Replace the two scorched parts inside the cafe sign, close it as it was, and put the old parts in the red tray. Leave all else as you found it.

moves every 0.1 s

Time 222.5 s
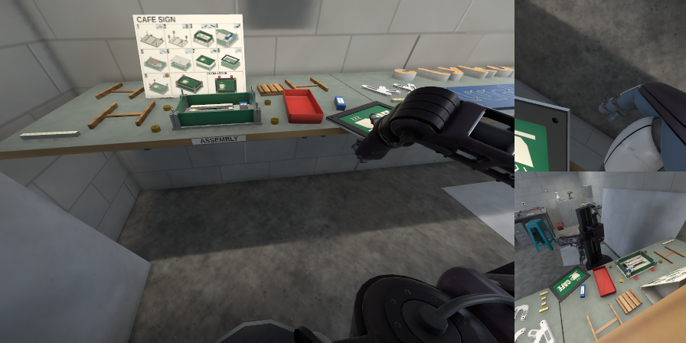C542 R574559349514520597504598479081t513489603i520589604m505589606r492534556l482532551e611542267 E472542

R479499496493507501500e488461514
R480499496493507502500e485463514
R480499496494507502500e483465514
R476498496493509502500e479464517
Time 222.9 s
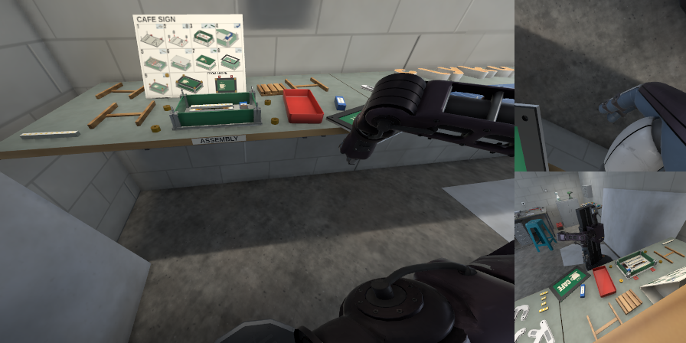C542 R566559347525530592499595470081t513489603i520589604m505589606r492534556l482532551e605526273 E472542

R471498495491511503500e471459521
R464498494489513504500e461451521
R459498492487515506500e451447519
R451498491485518508500e442451518
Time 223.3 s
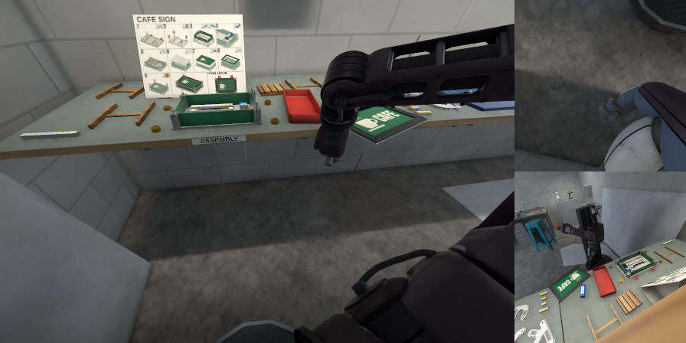C542 R551559343540547579484588456081t513489603i520589604m505589606r492534556l482532551e589506282 E472542

R445498490484521510500e442465522
R441499489484522513500e448480525
R442501489484522514500e458491524
R445508490486522515500
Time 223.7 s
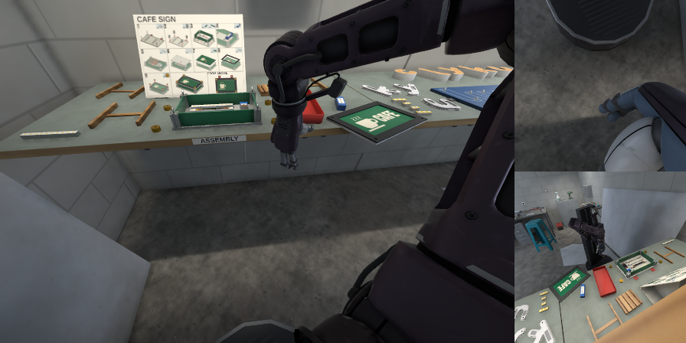C542 R527560338551570550454571447081t513489603i520589604m505589606r492534556l482532551e566495292 E472542

R449517491488521515500e476510525
R455526491490519514500e488520528
R459535492492517514500e497530533
R461540492493517514500e501537534
